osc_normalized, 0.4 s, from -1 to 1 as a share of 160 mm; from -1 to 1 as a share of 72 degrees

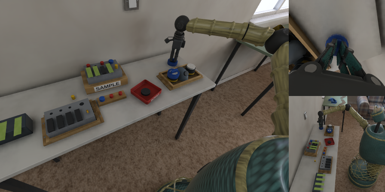R 828 -341 46, 0 1 -100, 72 -70 0, 11. Base. Camera 189 288 568, 58 -37 -73, -49 -87 5

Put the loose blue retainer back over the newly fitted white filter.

[-0.129, -0.030, 0.243, 0.000, -0.003, 0.104, 1.00, 0.000, 0.000, 0.000]
